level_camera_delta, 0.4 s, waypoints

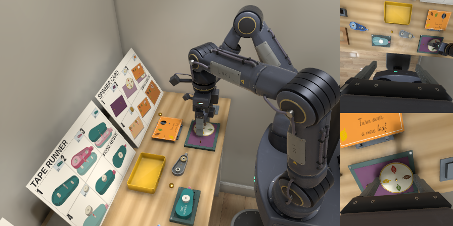R 106 929 1025, 0 100 -1, 39 1 92, 94. L 73 631 733, 0 100 0, 25 0 97, 110. Base. Camera 955, -3 63 77, 100 5 0

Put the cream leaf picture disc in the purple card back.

R500500499500500500512 L500500500 B500500500
